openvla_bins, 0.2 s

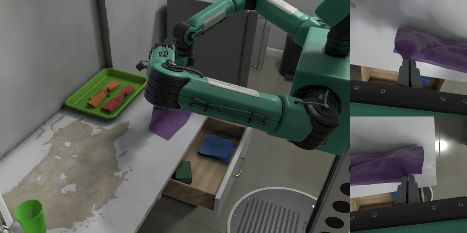R 37 -161 1481, 0 78 62, 42 -57 71, 2. L -41 -58 1349, -1 78 62, 40 -57 72, 2. Base. Camera 1692, 1 -78 -62

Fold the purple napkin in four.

121 132 134 128 128 128 8 121 132 135 128 128 128 8 128 128 128
